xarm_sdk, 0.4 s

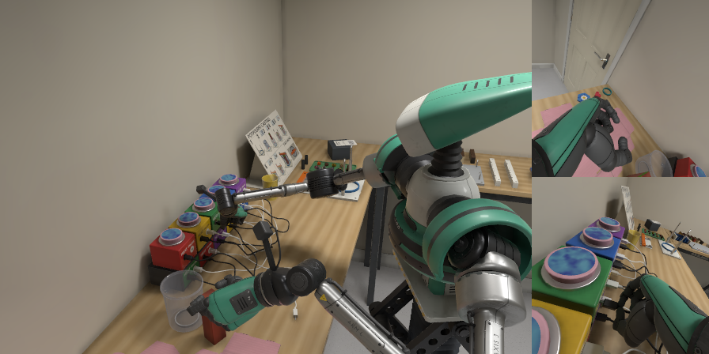R 581 -399 100, 29 -17 -94, -48 -88 1, 0, tips 17 38 106, 20 53 107, 6 45 62, -10 43 56, -22 42 51. L 544 235 353, 50 -73 -47, -76 -63 18, 15, tips 17 -26 106, 17 -68 107, 6 -44 74, -10 -40 66, -21 -39 60. Base. Camera 415 859 895, 1 -90 -43, -100 1 -4
right.set_servo_cartesian([581.4, -399.2, 100.5, 179.6, -19.7, -28.7])
right.set_gripper_position(0)
right.move_thumb(17.0, 37.7, 105.9)
right.move_index(19.7, 52.5, 107.2)
right.move_middle(6.2, 44.7, 62.5)
right.move_ring(-10.1, 43.4, 55.7)
right.move_little(-21.9, 41.8, 50.8)
left.set_servo_cartesian([544.4, 235.2, 353.1, 159.2, -60.1, -32.2])
left.set_gripper_position(132)
left.move_thumb(17.5, -26.0, 106.2)
left.move_index(17.4, -68.3, 107.4)
left.move_middle(6.5, -43.6, 73.8)
left.move_ring(-10.3, -40.3, 65.9)
left.move_little(-21.2, -39.5, 59.7)
base.move(0.0, 0.0, 0.0)

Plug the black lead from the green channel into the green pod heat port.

right.set_servo_cartesian([586.4, -400.3, 102.8, 179.7, -19.8, -28.7])
right.move_thumb(19.4, 50.7, 98.5)
right.move_index(21.4, 41.4, 100.0)
right.move_ring(-10.4, 42.8, 55.9)
right.move_little(-21.2, 41.0, 51.5)
left.set_servo_cartesian([545.4, 234.9, 352.7, 159.1, -60.0, -32.1])
left.set_gripper_position(130)
left.move_thumb(17.4, -25.9, 106.2)
left.move_index(17.4, -68.3, 107.3)
left.move_middle(6.5, -43.7, 73.1)
left.move_ring(-10.3, -40.3, 65.8)
left.move_little(-20.9, -39.5, 59.9)
base.move(0.1, 0.0, 0.0)
